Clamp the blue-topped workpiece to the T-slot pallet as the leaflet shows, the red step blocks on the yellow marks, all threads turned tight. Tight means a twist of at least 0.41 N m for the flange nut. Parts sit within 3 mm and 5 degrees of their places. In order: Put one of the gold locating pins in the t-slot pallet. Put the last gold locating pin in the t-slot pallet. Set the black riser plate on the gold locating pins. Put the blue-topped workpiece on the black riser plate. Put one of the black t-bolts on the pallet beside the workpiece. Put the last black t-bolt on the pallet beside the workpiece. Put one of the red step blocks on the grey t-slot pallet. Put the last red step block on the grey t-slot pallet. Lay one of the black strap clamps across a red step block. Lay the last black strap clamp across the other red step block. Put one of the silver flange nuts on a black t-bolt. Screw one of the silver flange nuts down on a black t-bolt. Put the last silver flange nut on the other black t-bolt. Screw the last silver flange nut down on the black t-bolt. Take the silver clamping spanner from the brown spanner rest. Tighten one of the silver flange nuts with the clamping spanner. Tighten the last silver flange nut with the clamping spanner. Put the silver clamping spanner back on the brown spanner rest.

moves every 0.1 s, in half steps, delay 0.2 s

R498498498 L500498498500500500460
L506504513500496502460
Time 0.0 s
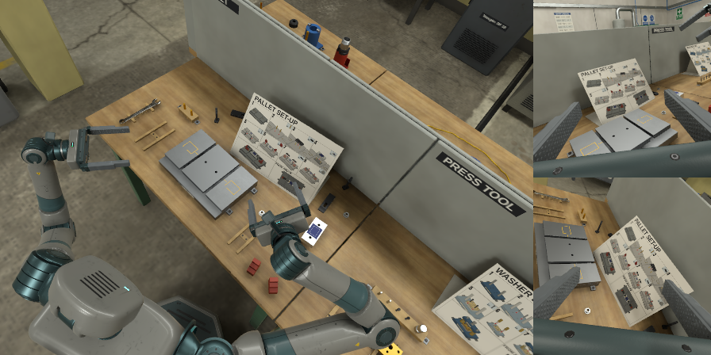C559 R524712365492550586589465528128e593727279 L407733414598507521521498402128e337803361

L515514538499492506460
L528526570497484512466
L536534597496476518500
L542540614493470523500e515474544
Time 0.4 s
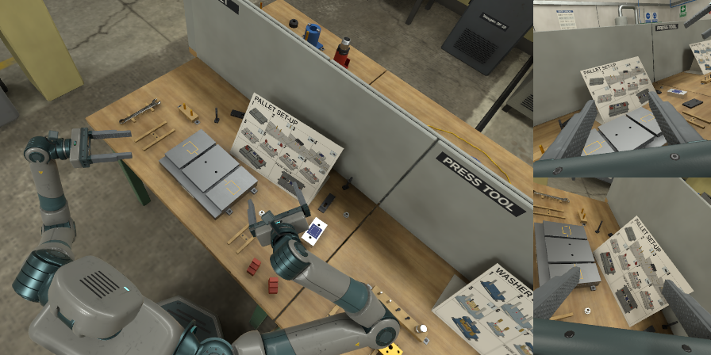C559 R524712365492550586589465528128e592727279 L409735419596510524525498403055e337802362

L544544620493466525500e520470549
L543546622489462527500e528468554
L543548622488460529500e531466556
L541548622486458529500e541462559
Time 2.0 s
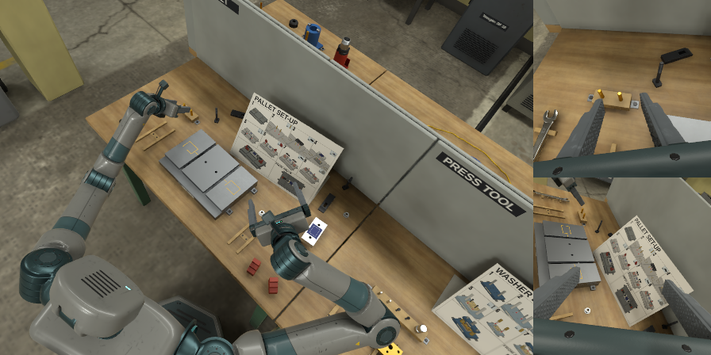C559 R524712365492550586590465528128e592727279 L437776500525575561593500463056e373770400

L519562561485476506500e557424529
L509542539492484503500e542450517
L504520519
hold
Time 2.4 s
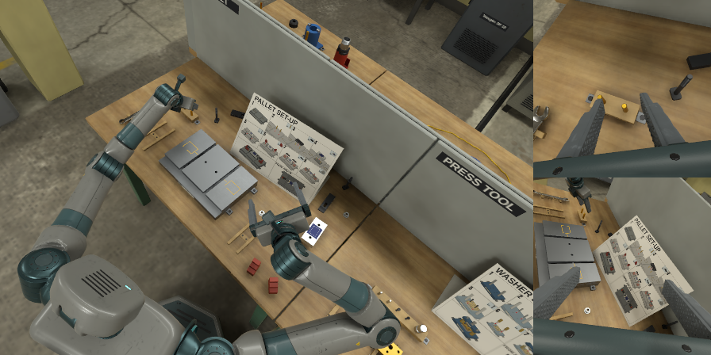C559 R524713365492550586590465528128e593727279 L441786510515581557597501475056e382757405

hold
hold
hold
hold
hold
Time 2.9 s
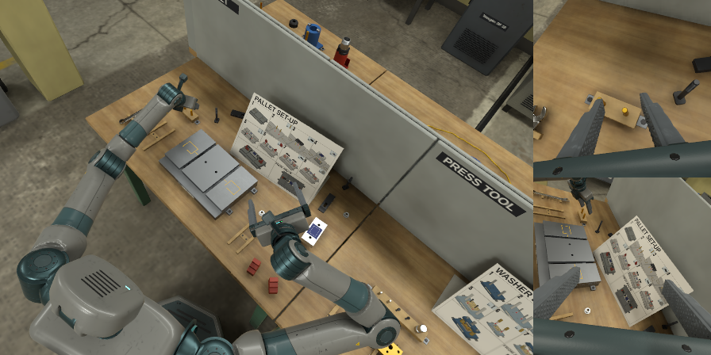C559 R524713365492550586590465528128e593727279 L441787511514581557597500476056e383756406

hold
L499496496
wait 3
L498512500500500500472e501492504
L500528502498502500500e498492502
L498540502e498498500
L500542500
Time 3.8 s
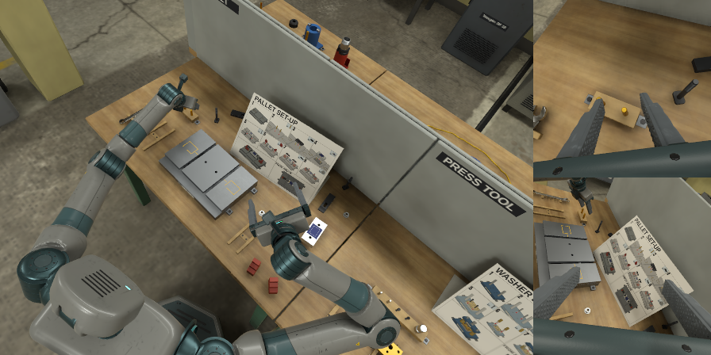C559 R524713365492550586590465528128e593727279 L441788510514581557597500476038e382755406

L498540498
L498536498
L498522498
hold
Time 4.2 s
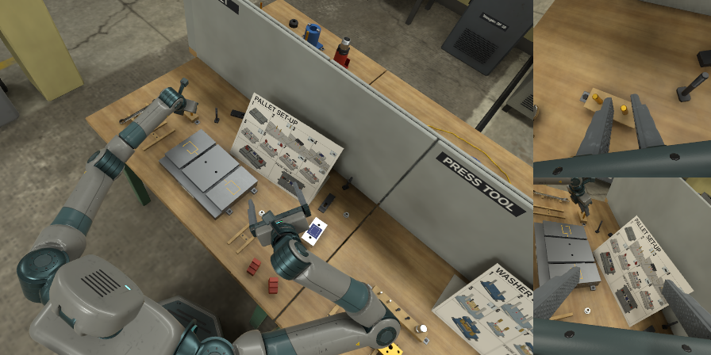C559 R524713365492550586590465528128e593727279 L441796511514581556597500475028e381757405

L500500498
L500498496500500500472
hold
L498498498
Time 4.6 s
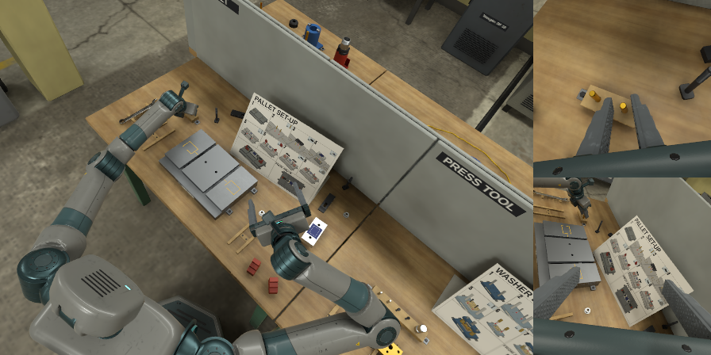C559 R524713365492550586590465528128e593727279 L441797511515581556597500475010e381758405

hold
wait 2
L498472498
L499448492
L508428467500508500500
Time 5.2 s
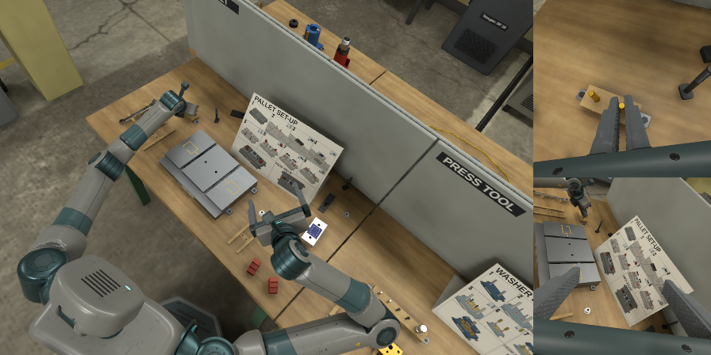C559 R524713365492550586590465528128e593727279 L441797511515581556597500475009e381758405

L520428434500518500500
L532440401500526500500
L539452378500528500500
L543464366500528500500
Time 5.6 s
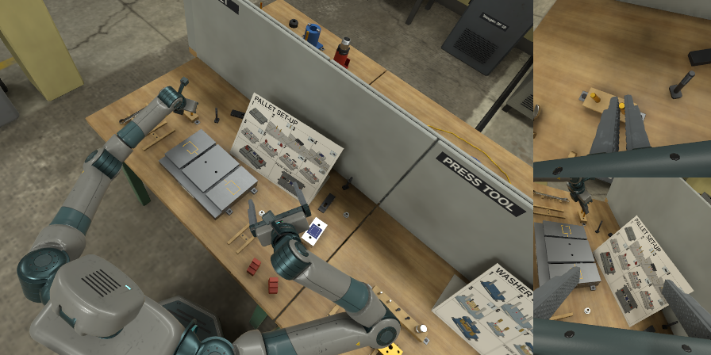C559 R524713365492550586589465528128e593727279 L444785502519581556595500468009e376757405

L545472360498528500500
L546478359498528500500
L548482357498528500500
L548486357498526500500e492530487
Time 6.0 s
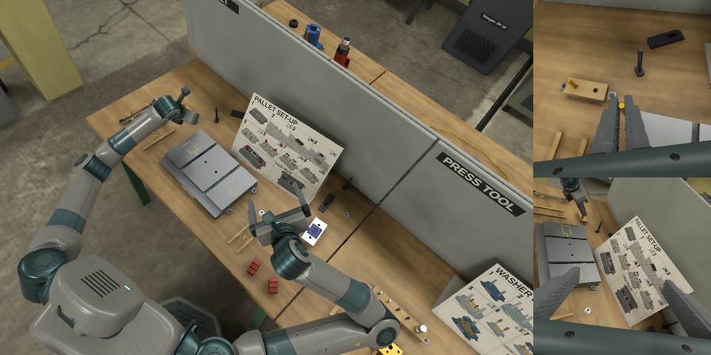C559 R524713365492550586590465528128e593727279 L451780483526580553589501455009e368762403

L548492357498528500500
L547500361498528500500
L542512368498530500500
L533530399498524500500
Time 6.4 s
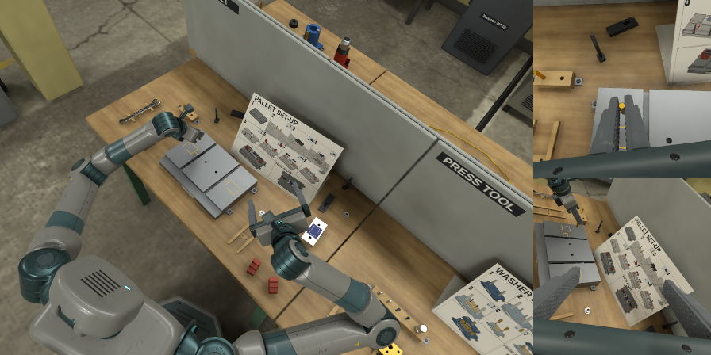C559 R524713365492550586590465528128e593727279 L459778459534580549581501442009e366766401

L520542436498518500500
L510536471
L501520488498506500500
hold
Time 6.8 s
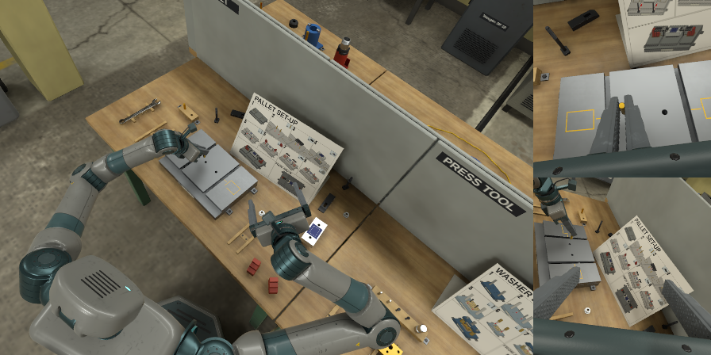C559 R524713365492550586590465528128e593727279 L464784443540581543573500431009e365771398

hold
hold
L500506498
L502514500
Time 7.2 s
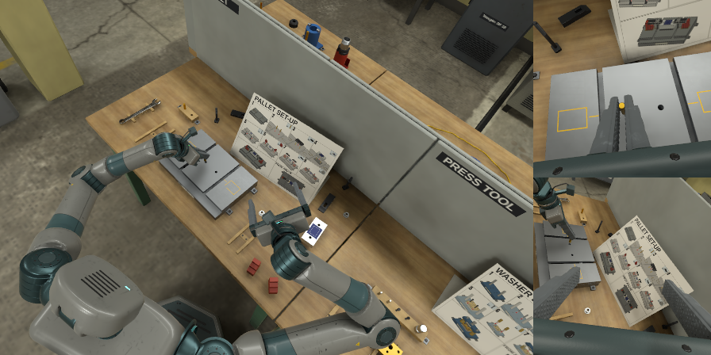C559 R524713365492550586590465528128e593727279 L464785443541581542572500430009e364772398

L502516500
L500514500
L498512498
L498510498
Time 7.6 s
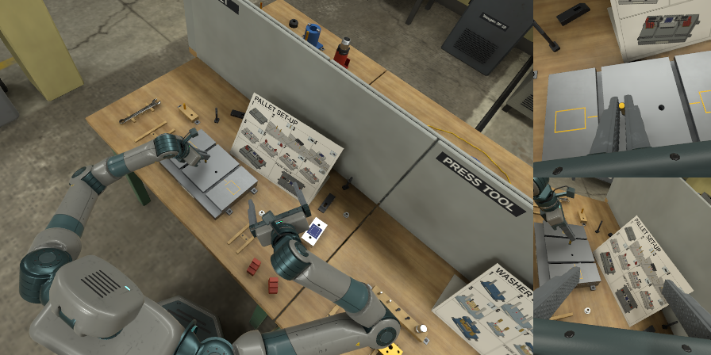C559 R524713365492550586590465528128e593727279 L465788443541581542572500430009e364773397

L498506498
hold
hold
hold
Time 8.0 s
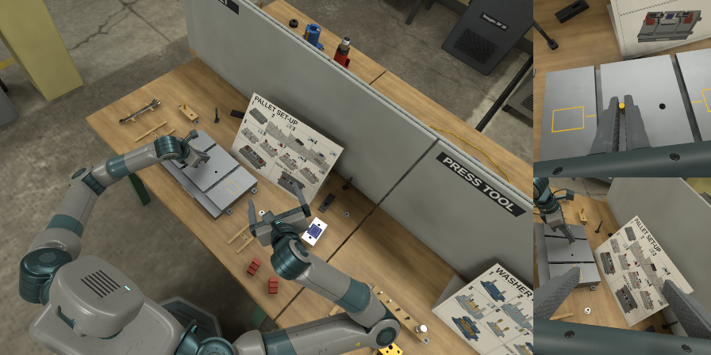C559 R524713365492550586590465528128e593727279 L465789443541581542572500430009e364774397

L498504498
L498512498
L498518498
L498520498
hold
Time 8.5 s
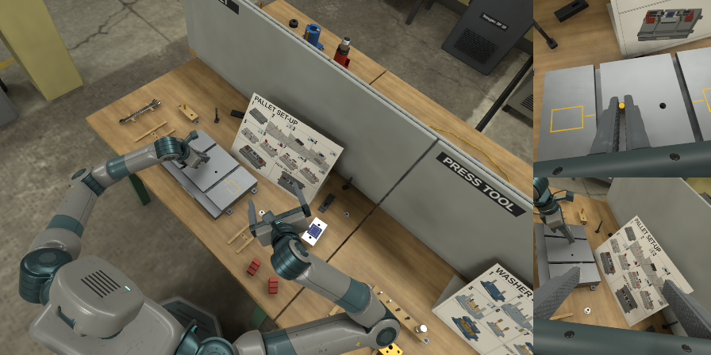C559 R524713365492550586590465528128e593727279 L465791443541581542572500430009e363774396

hold
hold
L500502498500500500515
hold
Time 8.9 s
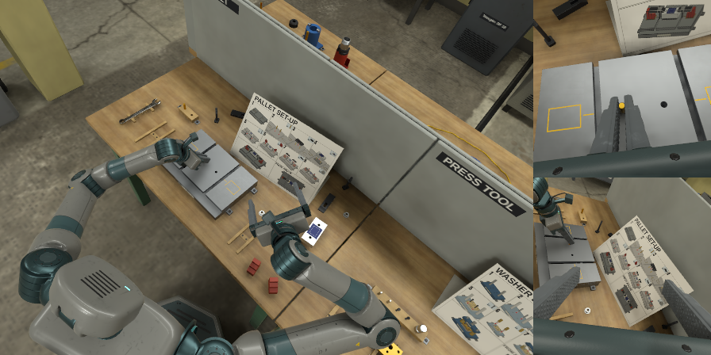C559 R524713365492550586590465528128e593727279 L464792443541581543572500430009e363775396

hold
hold
L498484500
L498462500
L493442511500494500532
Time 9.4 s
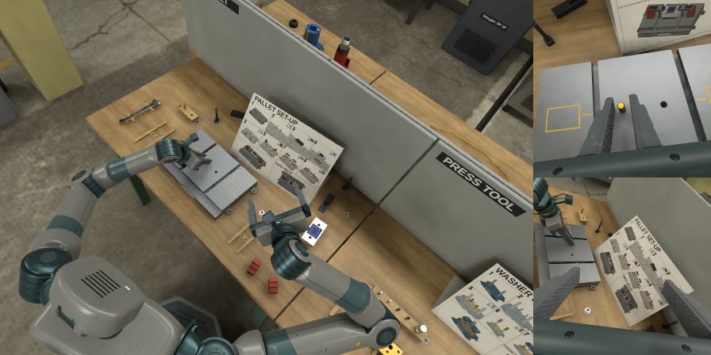C559 R524713365492550586590465528128e593727279 L465793443541581542572500430024e363775396

L484434532500482500500
L470442563500470500500
L456458593500462500500
L448474614500460500500
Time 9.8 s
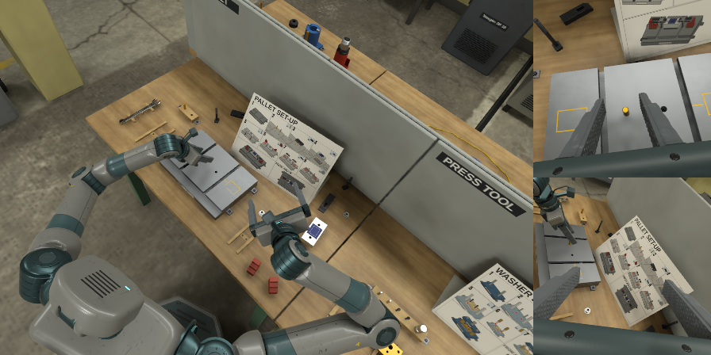C559 R524713365492550586590465528128e593727279 L463783448537581546577500436056e366770399

L442484626500460500500
L442490628500460500500
L440494628502462500500
L440500628502464500500
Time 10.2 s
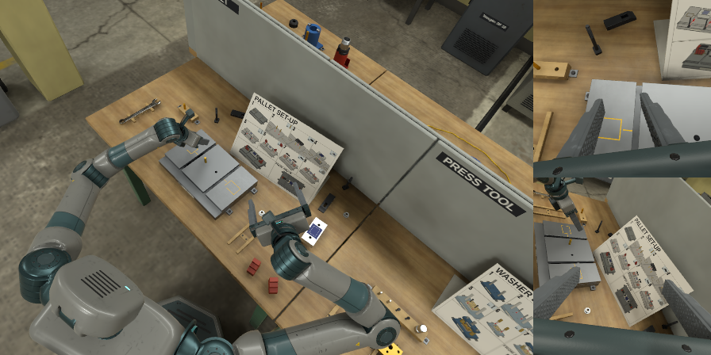C559 R524713365492550586590465528128e593727279 L455780465527581551588500453056e368764402

L440504628502464500500
L442508628502466500500
L442512626502466500500
L442516624502466500500e546450518
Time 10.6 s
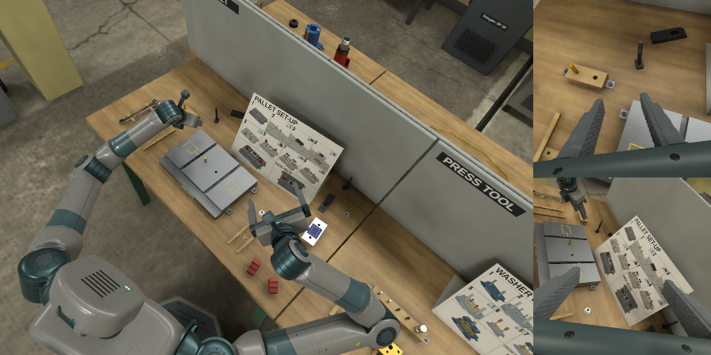C559 R524713365492550586590465528128e593727279 L445780487516582556596500473056e372759405

L445522620502468500500e550434520
L448522611504472500500e552432518
L455522591504476500500
L468518561504484500500
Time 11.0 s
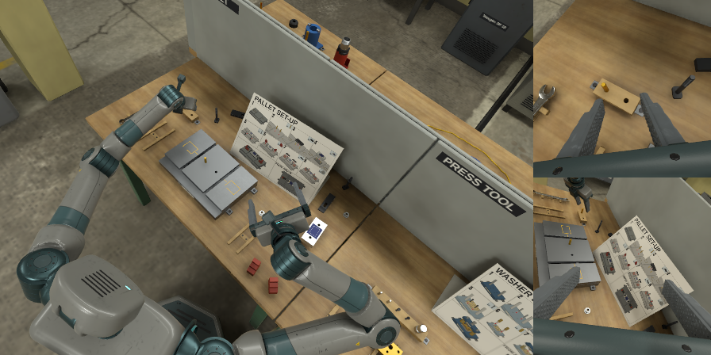C559 R524713365492550586590465528128e593727279 L436784509505582557600500492056e380749408

L482510532
hold
L496500501502498500500
hold
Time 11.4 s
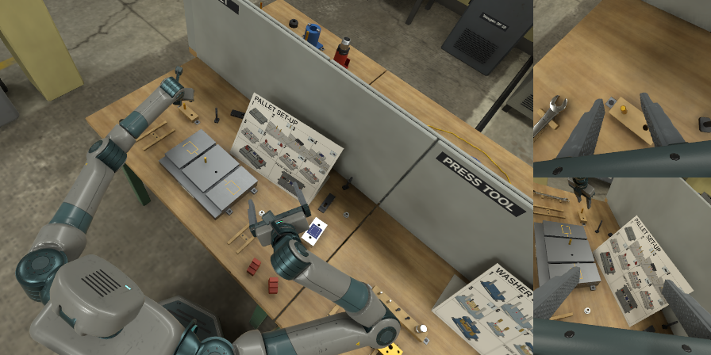C559 R524713365492550586590465528128e593727279 L432787519499581558600500501056e386744409

hold
L500514500500500500472
L500528500e508498499
L500540500
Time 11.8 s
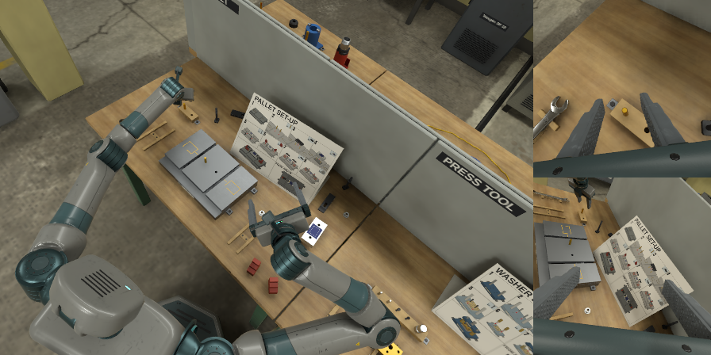C559 R524713365492550586590465528128e593727279 L431787519499581559600500502056e386745409

L498540500
L498538498
L498536498
L498524498
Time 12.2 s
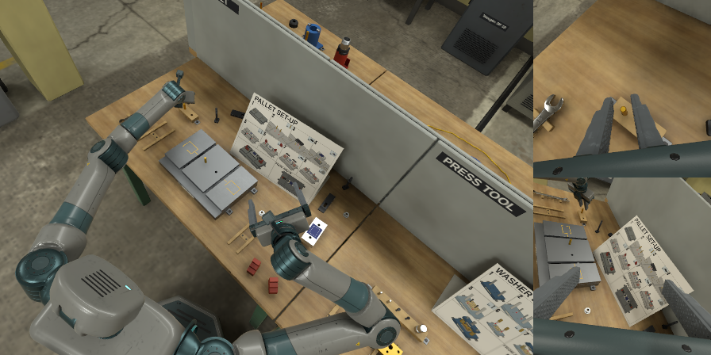C559 R524713365492550586590465528128e593727279 L432794520499581559600500502028e386746408

L498510498
hold
L499498496502500500472
hold
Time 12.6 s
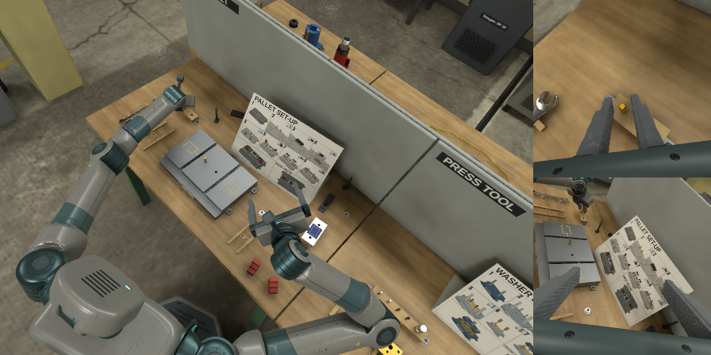C559 R524713365492550586590465528128e593727279 L432798520499581559600500502028e387747408

hold
hold
hold
hold
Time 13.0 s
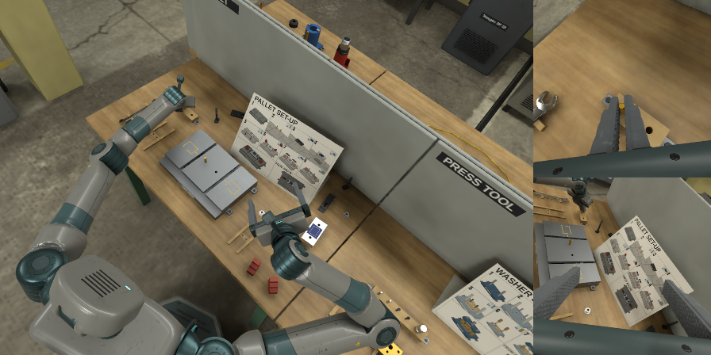C559 R524713365492550586590465528128e593727279 L432797520499581559600500502009e386748408

L498474498
L501450494500502500500
L509424479500510500500
L522418454500518500500
L535424426498526500500
L548436401498528500500
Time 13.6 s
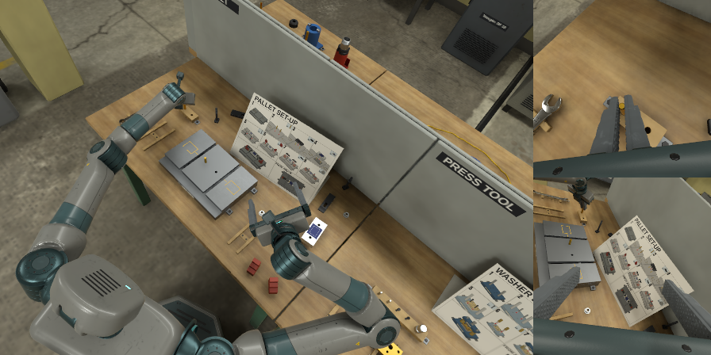C559 R524713365492550586590465528128e593727279 L433790518500580559600501499009e382745409

L556450386498530500500
L559460378498530500500
L562470375498528500500
L562476373498528500500
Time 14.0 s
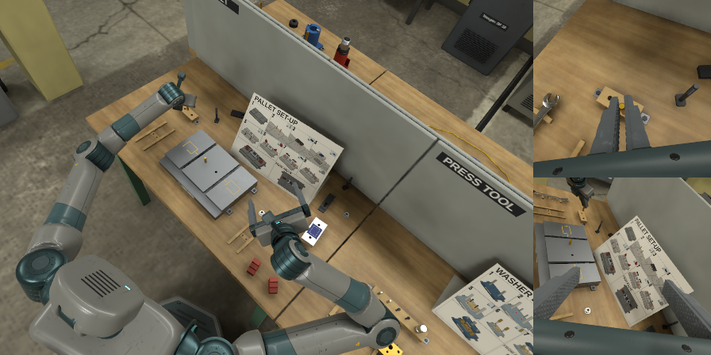C559 R524713365492550586589465528128e593727279 L441779502510580559599501483009e371747408

L564480371498528500500
L562482373498528500500
L562488371498528500500
L562490371498528500500
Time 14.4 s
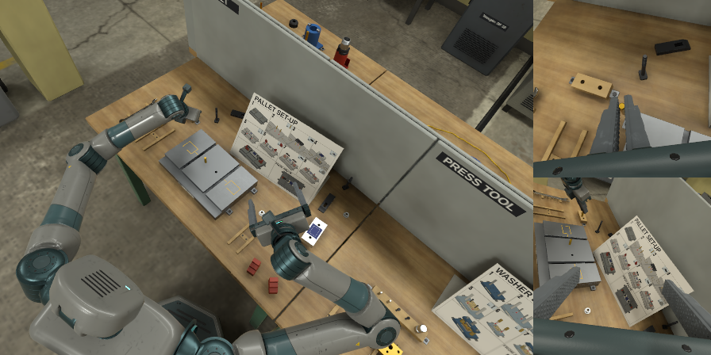C559 R524713365492550586590465528128e593727279 L451775482519580557594501467009e367750407

L562496371498528500500
L562500369496528500500
L564508369498530500500
L562514371498530500500
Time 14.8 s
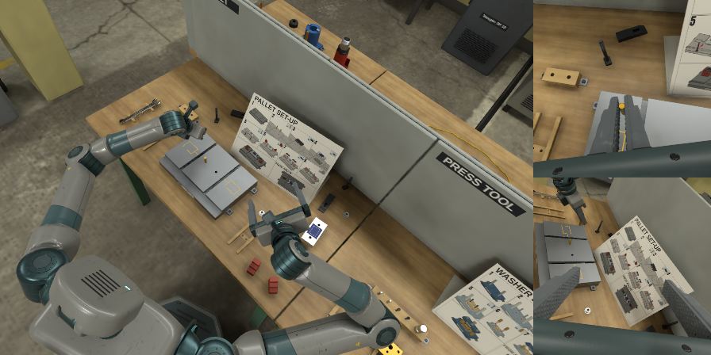C559 R524713365492550586590465528128e593727279 L462773460528580553588501453009e367753406

L559528378498532500500
L554540390498532500500
L538552420498526500500
L520554454498516500500
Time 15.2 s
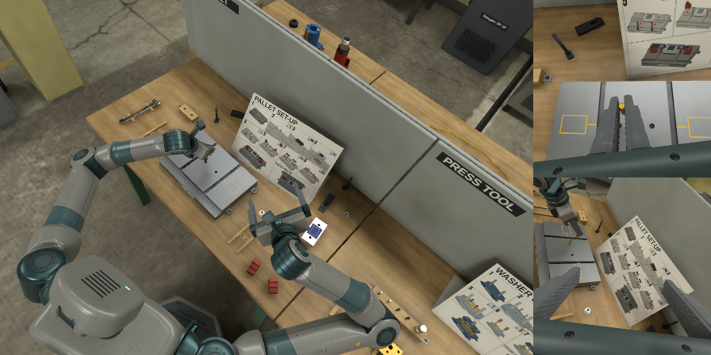C559 R524713365492550586590465528128e593727279 L472776439536581547578501438009e371757405

L506540481
hold
hold
hold
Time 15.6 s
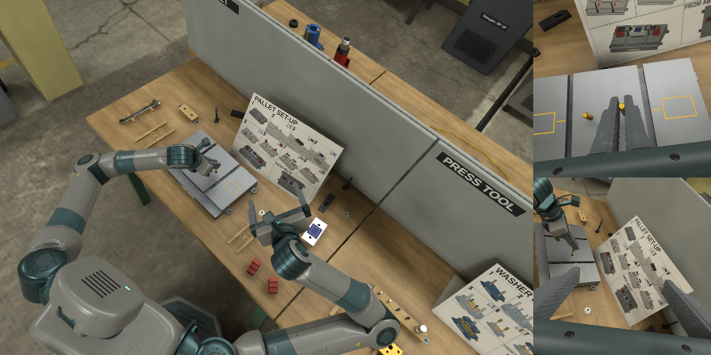C559 R524713365492550586590465528128e593727279 L476785431541581542572500431009e370762403

hold
L498506502502502500500
L498512502
L496516501
L496512500
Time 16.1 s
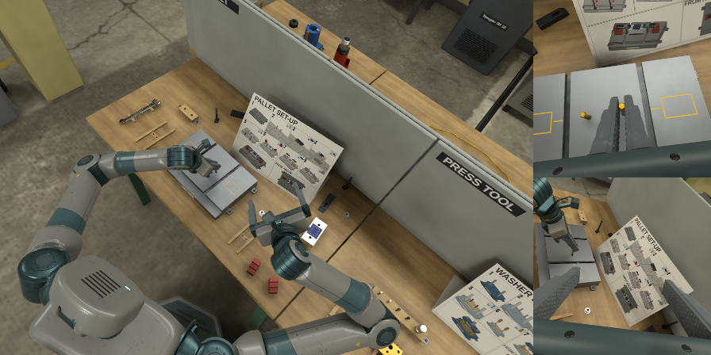C559 R524713365492550586590465528128e593727279 L476786432541581542572500430009e370762403

L498510500500500498500
L498508498
L498506498
hold
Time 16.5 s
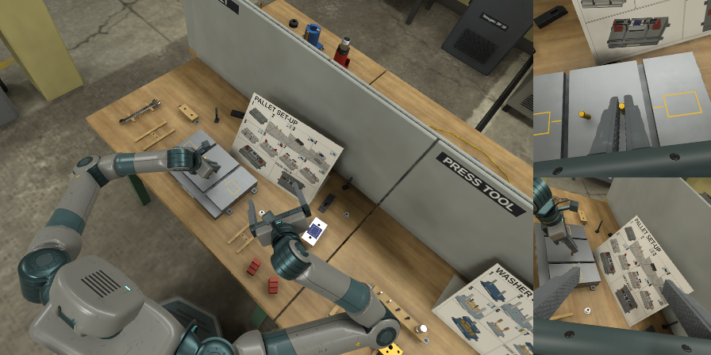C559 R524713365492550586590465528128e593727279 L476788432541581542571500430009e369764402

hold
hold
L498506500
L498512500
L498518500
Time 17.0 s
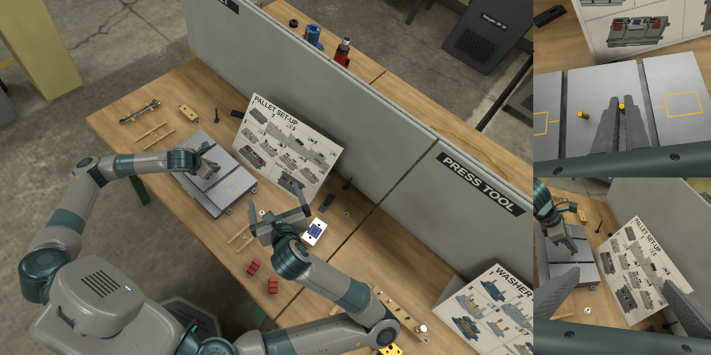C559 R524713365492550586590465528128e593727279 L476789432542580542572500430009e369764402

L498518500
hold
hold
L496500498
